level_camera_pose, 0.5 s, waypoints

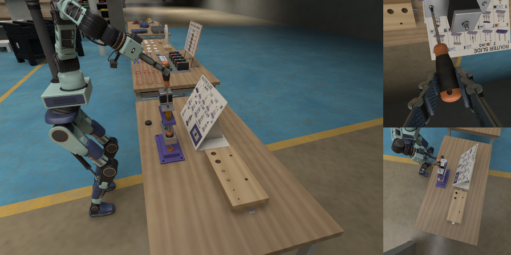R -114 257 848, 68 61 40, -50 -1 87, 31. Base. Camera 699, 0 53 85, 100 0 0
R471564462568561540450499587031 B500500500

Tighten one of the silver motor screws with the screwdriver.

R471565463577562517479499598019
